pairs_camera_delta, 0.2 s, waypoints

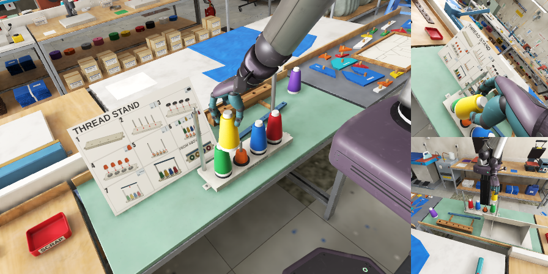R 59 -48 718, 11 76 64, -84 -27 47, 38, tips 16 19 124, 24 71 125, 6 72 125, -10 42 56, -22 42 51. Base. Camera 690, -11 -76 -64

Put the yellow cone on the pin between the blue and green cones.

position x=+27 y=-39 z=+41 rotation rx=+0.0 ry=+0.4 rz=+0.3 grip=-15 thumb thumb_x=+1 thumb_y=+12 thumb_z=-2 index index_x=-1 index_y=-6 index_z=-1 middle middle_x=+0 middle_y=-6 middle_z=-2 ring ring_x=+0 ring_y=-1 ring_z=+1 little little_x=+0 little_y=+0 little_z=+0 | base forward=+0 left=+0 turn_left=+0.0
